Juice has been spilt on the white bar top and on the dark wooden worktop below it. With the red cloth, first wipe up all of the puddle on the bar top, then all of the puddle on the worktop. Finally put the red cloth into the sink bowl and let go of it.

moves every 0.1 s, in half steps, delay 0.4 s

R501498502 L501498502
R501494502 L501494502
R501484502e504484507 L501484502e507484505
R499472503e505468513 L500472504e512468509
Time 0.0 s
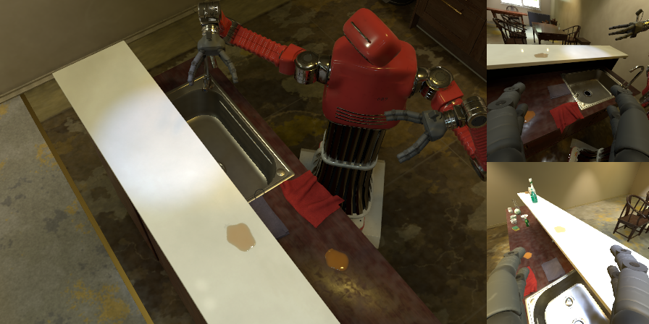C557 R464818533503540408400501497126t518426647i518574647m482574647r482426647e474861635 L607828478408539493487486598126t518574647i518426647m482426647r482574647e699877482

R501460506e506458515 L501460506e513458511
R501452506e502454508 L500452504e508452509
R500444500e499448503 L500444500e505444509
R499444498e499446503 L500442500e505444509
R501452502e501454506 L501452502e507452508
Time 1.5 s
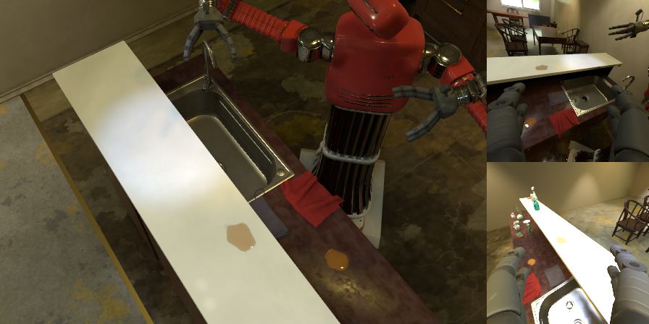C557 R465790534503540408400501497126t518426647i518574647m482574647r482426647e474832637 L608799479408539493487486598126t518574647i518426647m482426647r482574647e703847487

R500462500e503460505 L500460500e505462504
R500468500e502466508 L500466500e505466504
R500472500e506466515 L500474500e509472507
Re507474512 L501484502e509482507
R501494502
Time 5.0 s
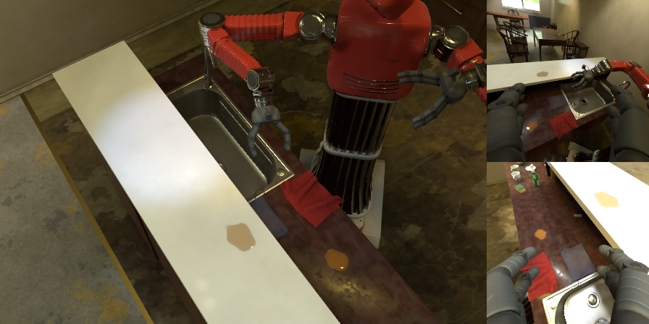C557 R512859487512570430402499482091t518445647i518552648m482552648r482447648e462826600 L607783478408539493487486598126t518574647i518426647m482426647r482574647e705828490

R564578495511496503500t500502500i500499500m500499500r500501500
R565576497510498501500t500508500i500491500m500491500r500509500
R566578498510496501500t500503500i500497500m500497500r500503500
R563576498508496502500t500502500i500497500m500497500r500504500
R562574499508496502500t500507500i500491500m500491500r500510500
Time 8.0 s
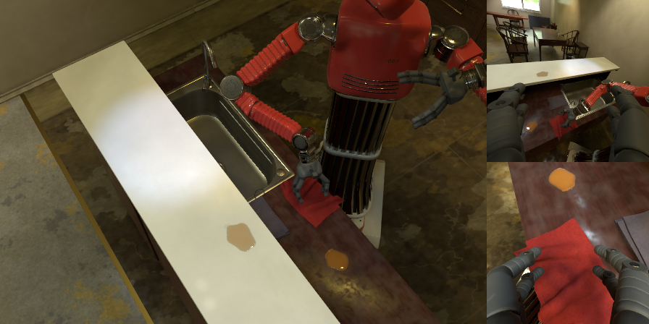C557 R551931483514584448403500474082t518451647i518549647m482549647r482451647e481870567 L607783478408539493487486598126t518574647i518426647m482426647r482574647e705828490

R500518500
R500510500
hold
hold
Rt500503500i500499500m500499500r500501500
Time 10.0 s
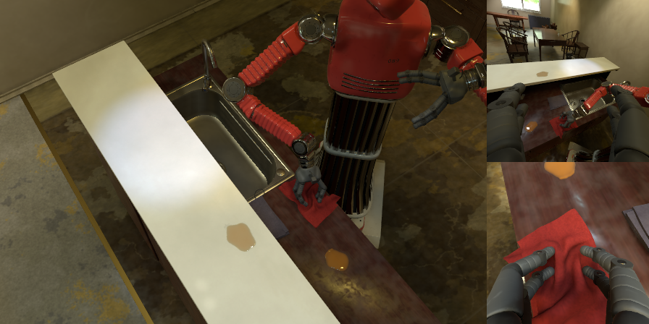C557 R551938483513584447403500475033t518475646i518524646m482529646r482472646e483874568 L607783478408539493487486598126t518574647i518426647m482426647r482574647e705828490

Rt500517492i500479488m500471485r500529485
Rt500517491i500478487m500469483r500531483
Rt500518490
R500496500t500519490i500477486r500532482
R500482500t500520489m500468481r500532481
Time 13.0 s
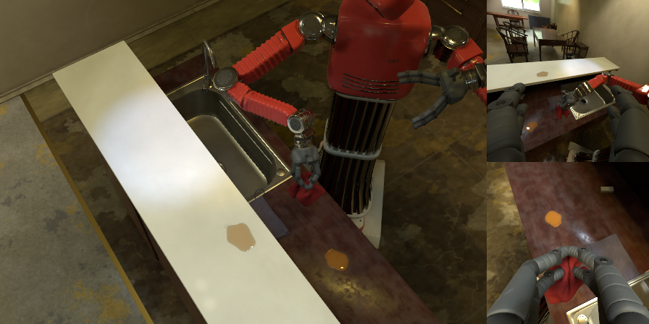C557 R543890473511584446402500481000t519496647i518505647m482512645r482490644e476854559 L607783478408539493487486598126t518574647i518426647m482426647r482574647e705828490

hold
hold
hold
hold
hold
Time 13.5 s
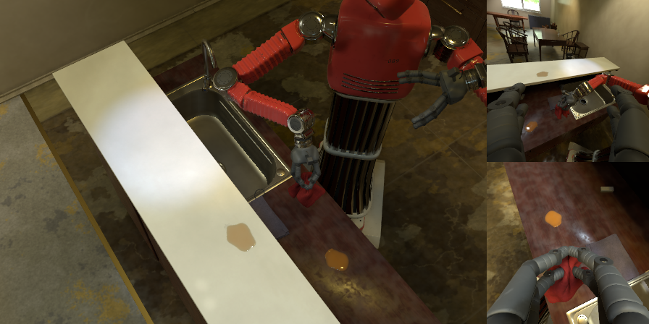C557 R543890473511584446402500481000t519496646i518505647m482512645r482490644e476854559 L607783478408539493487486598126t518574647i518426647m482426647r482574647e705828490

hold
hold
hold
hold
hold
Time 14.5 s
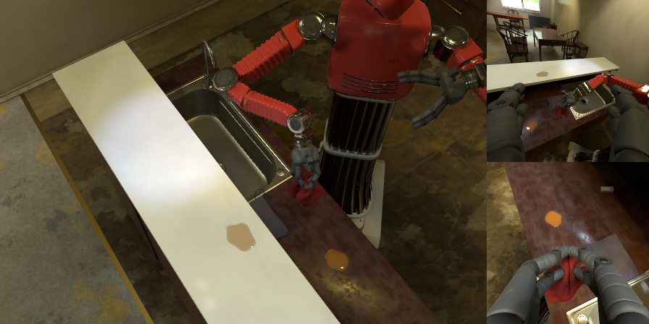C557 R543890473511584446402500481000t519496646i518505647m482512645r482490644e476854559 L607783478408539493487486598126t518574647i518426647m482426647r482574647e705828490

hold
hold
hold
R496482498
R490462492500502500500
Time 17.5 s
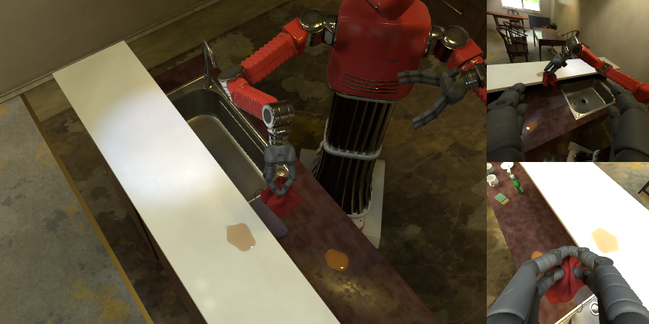C557 R516839440502581441400500496000t519496646i518505647m482512645r482490644e483830539 L607783478408539493487486598126t518574647i518426647m482426647r482574647e705828490

R427504443488510500500
R419506436487512501500
R421508437484512500500
R434522446484510500500
R446538460488508500500
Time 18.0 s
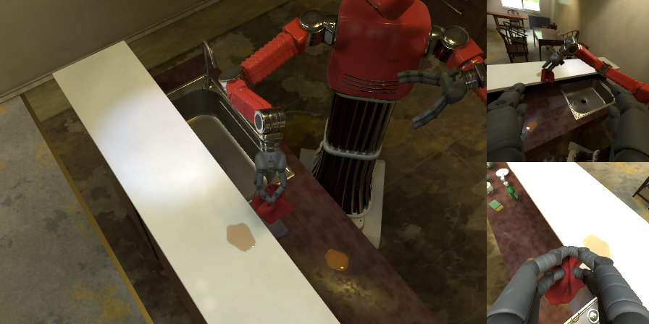C557 R507839432500578438400500500000t519496646i518505647m482512645r482490644e483830539 L607783478408539493487486598126t518574647i518426647m482426647r482574647e705828490

R463552473494506501500
R482556485
R495562496
R501562502
R503562505
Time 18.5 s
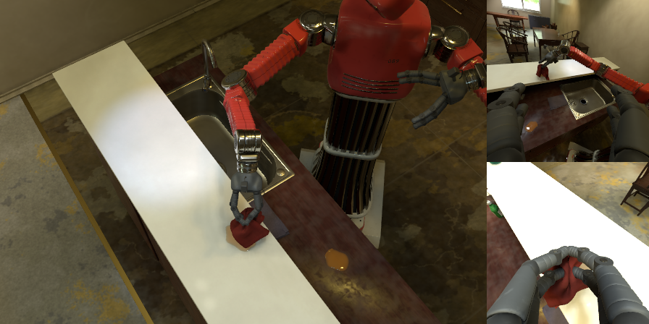C557 R489847418494571430400501509000t519496646i518505647m482512645r482490644e486832536 L607783478408539493487486598126t518574647i518426647m482426647r482574647e705828490

R501560506
R494540513
R484522524r500534478
R467520522
R452518512
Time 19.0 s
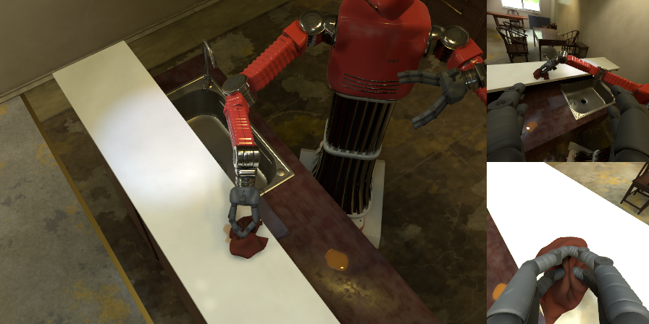C557 R488864416493570429400500509000t519496646i518505647m482512645r482490644e486840538 L607783478408539493487486598126t518574647i518426647m482426647r482574647e705828490

R448518494m500464477
R454518473
R477518458
R501516451
R522516450
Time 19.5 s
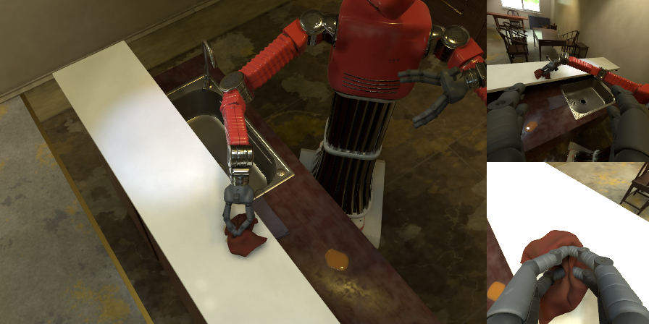C557 R482866419494570428400500509000t519496646i518505647m482511644r482490644e483842542 L608783479408539493487486598126t518574647i518426647m482426647r482574647e705828490

R538512454
R549506469
R556504485
R560504504
R558504524
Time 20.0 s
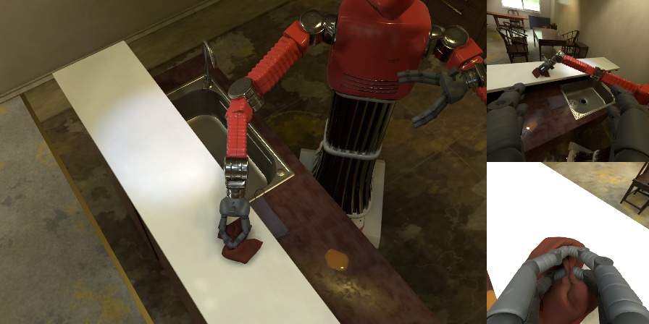C557 R481868408494571430400500509000t519496646i518505647m482512645r482491643e492839532 L607783478408539493487486598126t518574647i518426647m482426647r482574647e705828490

R544504544
R527504558
R504504567
R487504568
R469504562
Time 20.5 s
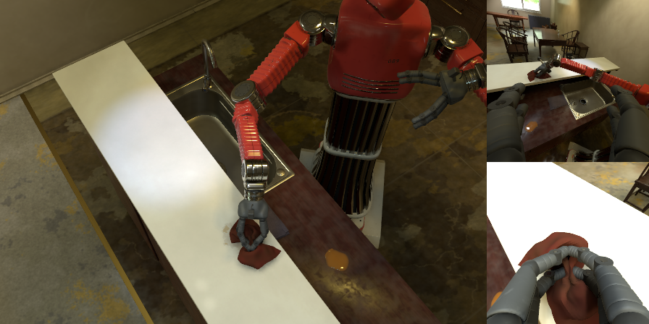C557 R495868408493570429400499509000t519496646i518505647m482512645r482491643e494840530 L607783478408539493487486598126t518574647i518426647m482426647r482574647e705828490

R456504556
R445504541
R437504528
R432504510
R432504491
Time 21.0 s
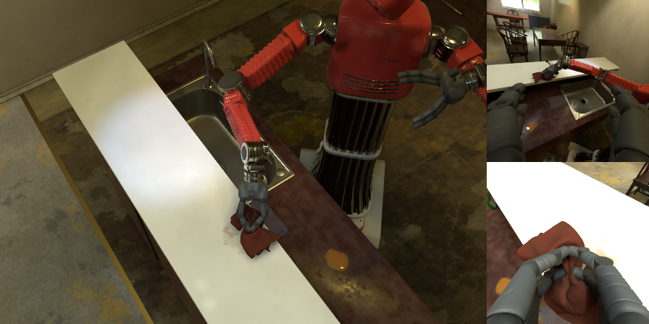C557 R493868424493570429400500509000t519496646i518505647m482512645r482490644e482844544 L608783478408539493487486598126t518574647i518426647m482426647r482574647e705828490

R437504472
R448504459
R468504445
R486504436
R509504437
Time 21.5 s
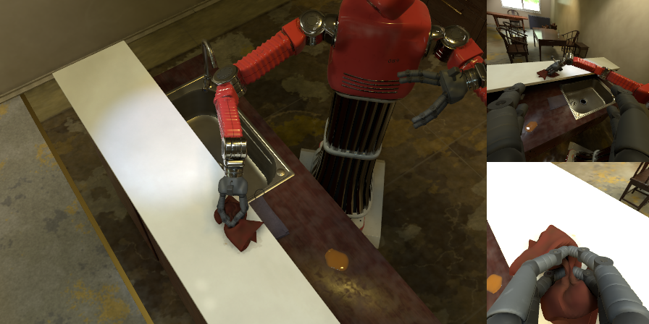C557 R477868427494570429400500509000t519496646i518505647m482512645r482490644e477842550 L608783478408539493487486598126t518574647i518426647m482426647r482574647e705828490

R525504439
R539504444
R551504452
R558504461
R564504474
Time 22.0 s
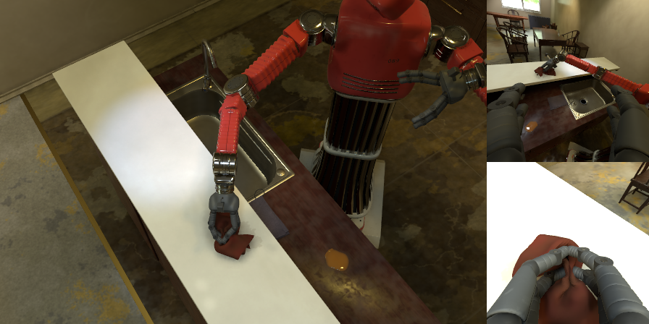C557 R472868412494571429400500509000t519496646i518505647m482512645r482491643e488839536 L607783478408539493487486598126t518574647i518426647m482426647r482574647e705828490

R567504491
R570504508e494526510
R561504529
R550504545
R528504560
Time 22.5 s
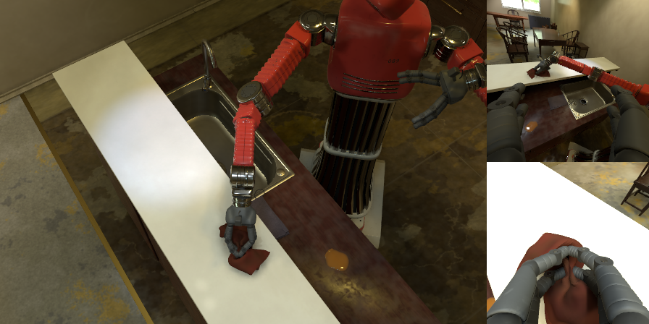C557 R486868402493570429400500509000t519496646i518505647m482512645r482491643e499836525 L608783478408539493487486598126t518574647i518426647m482426647r482574647e705828490

R512504567
R492504570
R476504565
R461504556
R447504545
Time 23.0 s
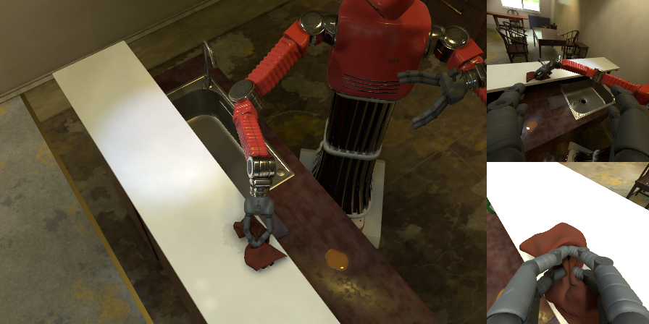C557 R498868412493570429400499509000t519496646i518505647m482512645r482490644e492842532 L607783478408539493487486598126t518574647i518426647m482426647r482574647e705828490

R437504528
R432504507
R437504484
R446504464
R466502450
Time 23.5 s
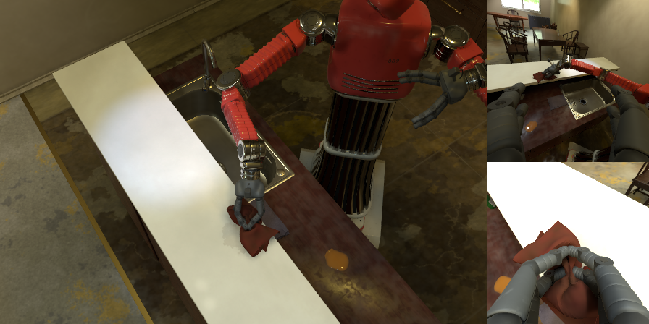C557 R490868426493570429400500509000t519496646i518505647m482512645r482490644e480844546 L608783478408539493487486598126t518574647i518426647m482426647r482574647e705828490

R489496446
R508476463
R520450483
R525426499
R533412504
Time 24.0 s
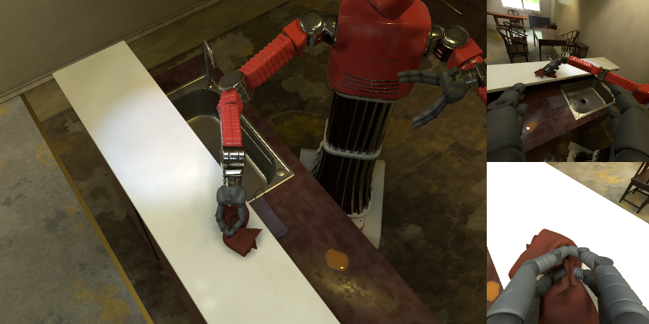C557 R477868419494571429400500509000t519496646i518505647m482512645r482490644e483841542 L607783478408539493487486598126t518574647i518426647m482426647r482574647e705828490

R543414507
R553426511
R568442518504494500500
R585456527507486500500
R597476531509484499500
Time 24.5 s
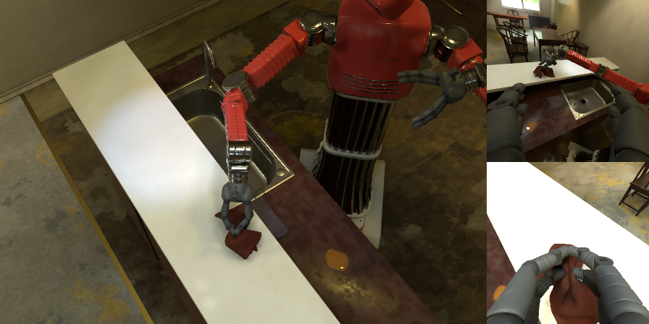C557 R483852415493570429400500509000t519496646i518505647m482512645r482490644e486834536 L607783478408539493487486598126t518574647i518426647m482426647r482574647e705828490

R600490532509484499500
R604496534512484500500
R604496534512484500500
R600496532509484499500
R593498531509484499500
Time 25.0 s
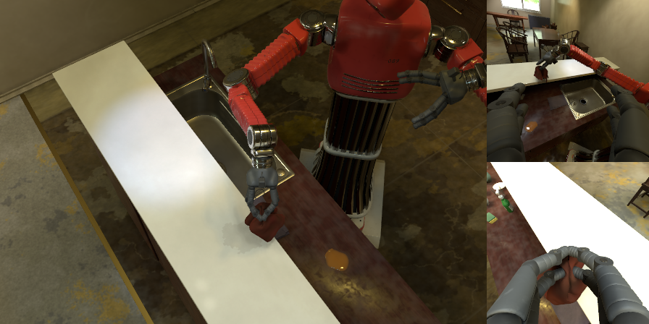C557 R505841421499574433400499500000t519496646i518505647m482512645r482490644e487829534 L607783478408539493487486598126t518574647i518426647m482426647r482574647e705828490

R571498526507488500500
R548498518504492500500
R527496510
R509496504502498499500
hold
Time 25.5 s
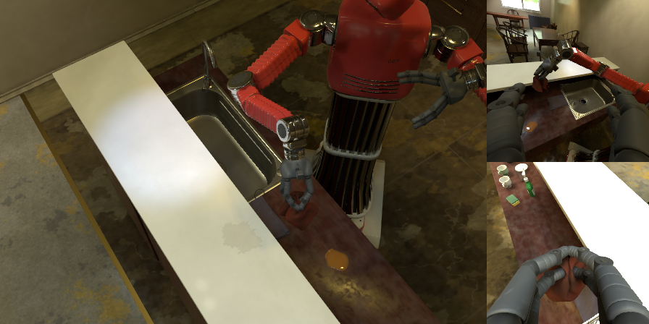C557 R531841429508579440401499486000t519496646i518505647m482512645r482490644e491829531 L607783478408539493487486598126t518574647i518426647m482426647r482574647e705828490

hold
hold
R499496503
hold
hold
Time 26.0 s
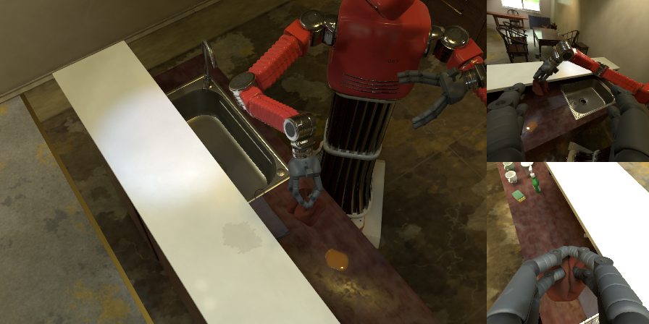C557 R536842431510581442401500483000t519496646i518505647m482512645r482490644e493829529 L607783478408539493487486598126t518574647i518426647m482426647r482574647e705828490

hold
hold
hold
hold
hold
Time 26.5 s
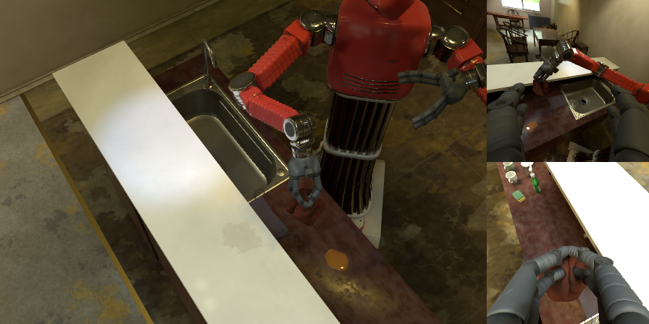C557 R536841431510580441401500483000t519496646i518505647m482512645r482490644e492829529 L607783478408539493487486598126t518574647i518426647m482426647r482574647e705828490

hold
hold
hold
hold
hold
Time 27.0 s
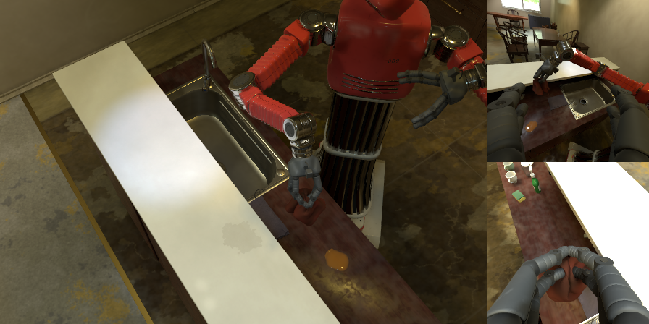C557 R536842431510580441401500483000t519496646i518505647m482512645r482490644e492829529 L607783478408539493487486598126t518574647i518426647m482426647r482574647e705828490

hold
hold
hold
hold
hold
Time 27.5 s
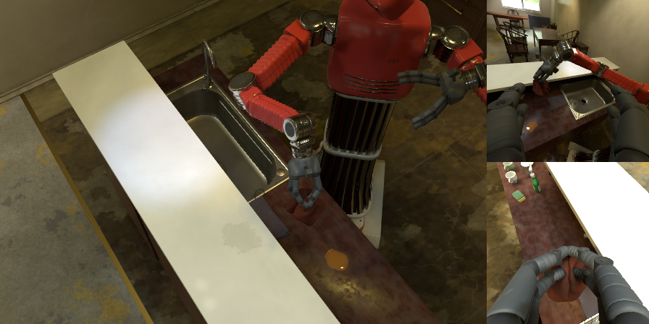C557 R536842431510580441401500483000t519496646i518505647m482512645r482490644e492829529 L607783478408539493487486598126t518574647i518426647m482426647r482574647e705828490

hold
hold
hold
hold
hold
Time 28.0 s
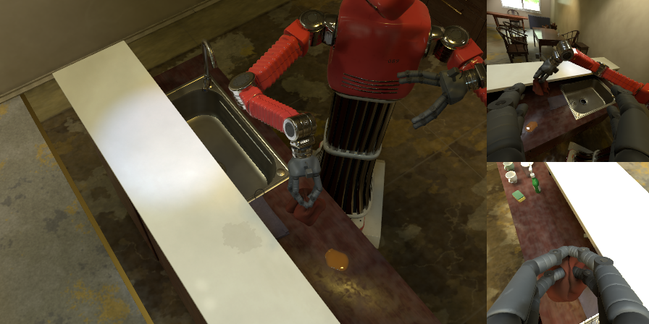C557 R536842431510580441401500483000t519496646i518505647m482512645r482490644e492829529 L607783478408539493487486598126t518574647i518426647m482426647r482574647e705828490

hold
hold
hold
hold
hold
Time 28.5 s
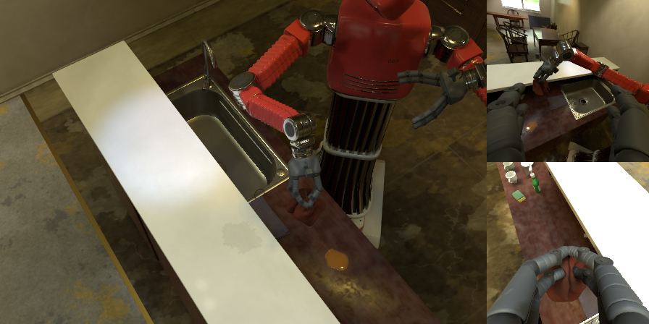C557 R536842431510580441401500483000t519496646i518505647m482512645r482490644e492829529 L607783478408539493487486598126t518574647i518426647m482426647r482574647e705828490

hold
hold
hold
hold
R513514499497496499500
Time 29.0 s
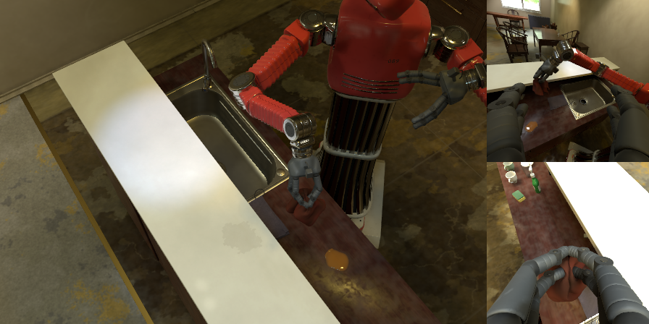C557 R536842431510580441401500483000t519496646i518505647m482512645r482490644e492829529 L607783478408539493487486598126t518574647i518426647m482426647r482574647e705828490

R528534493492492498500e504534500
R544560488486488496500
R556576485484486496500
R561588485484484496500
R561586485483482494500
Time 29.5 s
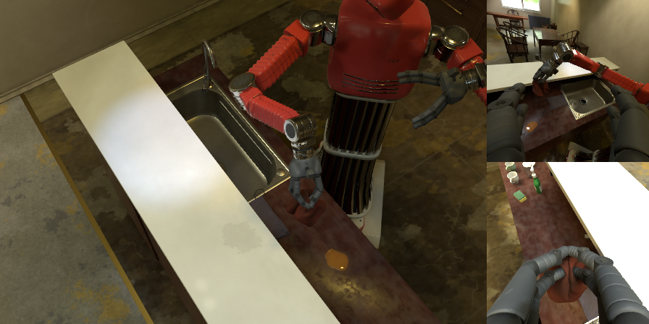C557 R538844430511580440402500482000t519496646i518505647m482512645r482490644e492830529 L607783478408539493487486598126t518574647i518426647m482426647r482574647e705828490

R562594487484484496500
R558594489485486497500r500535477
R554596489489492497500
R551598491
R548600495
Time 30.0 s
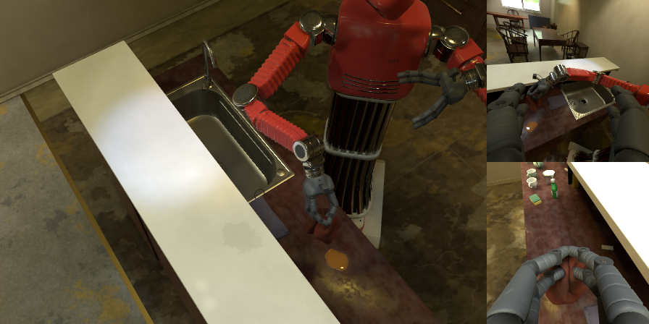C557 R553866425523570432405501468000t519496646i518505647m482511645r482490644e495845530 L607783478408539493487486598126t518574647i518426647m482426647r482574647e705828490

R543600498
R537598499
R531592501
R522584501
R513570502
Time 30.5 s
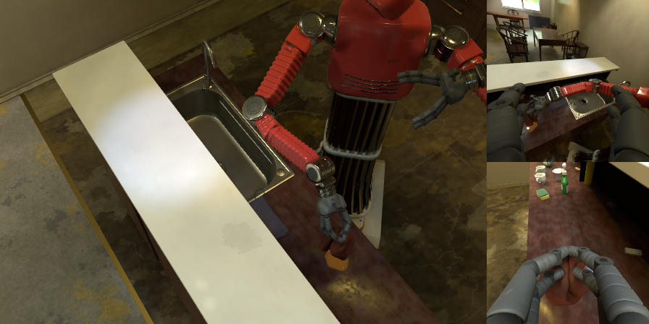C557 R567893422528565429407500464000t519496646i518505647m482511645r482490644e503860531 L607783478408539493487486598126t518574647i518426647m482426647r482574647e705828490

R506568503
R506566503
R505568504
R502568503
R499564505
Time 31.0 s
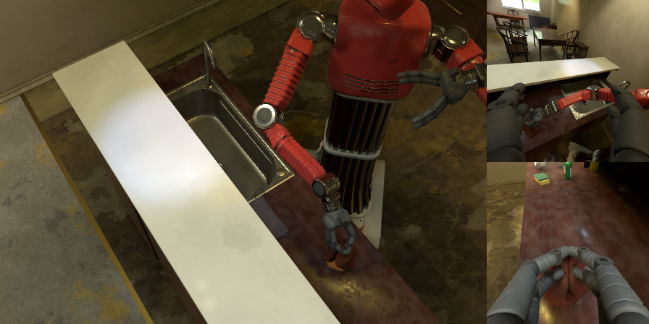C557 R574917422528565429407500464000t519496646i518505647m482511645r482490644e512871532 L607783478408539493487486598126t518574647i518426647m482426647r482574647e705828490

R496550509
R485530518
R468510521
R454506508
R452506489
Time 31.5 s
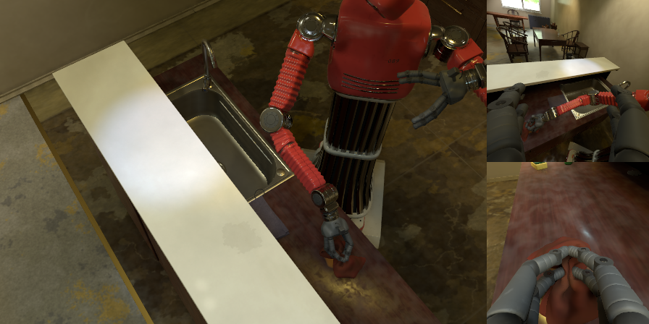C557 R574936422528565429407500464000t519496646i518505647m482511645r482490644e518877533 L607783478408539493487486598126t518574647i518426647m482426647r482574647e705828490

R463504468
R483504455
R510504454501500502500
R531502458
R551502472
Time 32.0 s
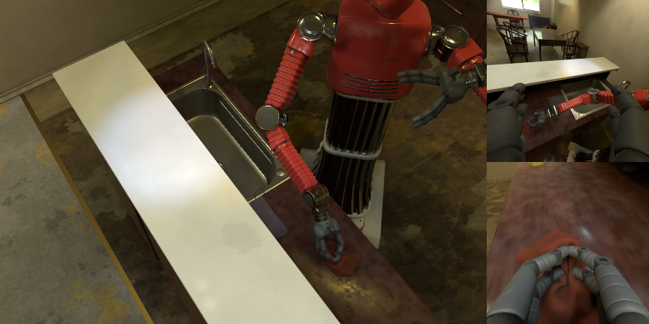C557 R566937423528565429407501464000t519496646i518505647m482510644r482489644e515877536 L607783478408539493487486598126t518574647i518426647m482426647r482574647e705828490

R561502490
R564502514
R558504536
R540504556
R516502567
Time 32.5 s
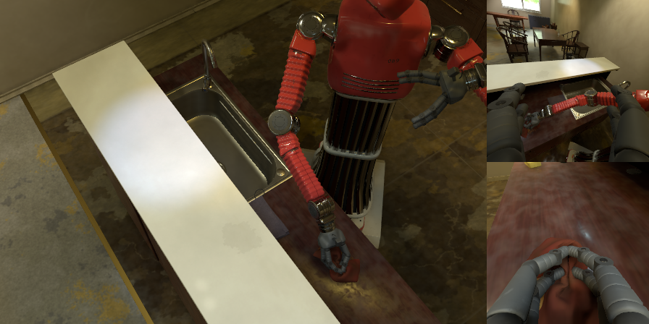C557 R573938413528565429407500463000t519496646i518505647m482511644r482490644e525873527 L607783478408539493487486598126t518574647i518426647m482426647r482574647e705828490

R489504569
R467504563
R448504549
R432504535
R426504513
